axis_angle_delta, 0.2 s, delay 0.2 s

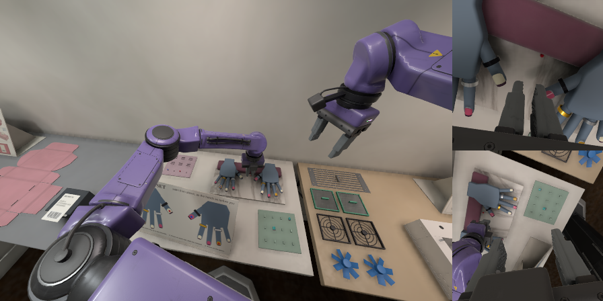R 498 -97 423, 0 0 -100, -71 -71 0, 60. L 565 94 92, 0 0 -100, 40 -92 0, 14. Base. Camera 124 31 707, 63 27 -73, 40 -92 0

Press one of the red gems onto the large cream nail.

right position: 0.0 0.0 0.0
left position: 0.4 -0.9 0.0; rotation: 0.00 0.00 -1.00 9.1
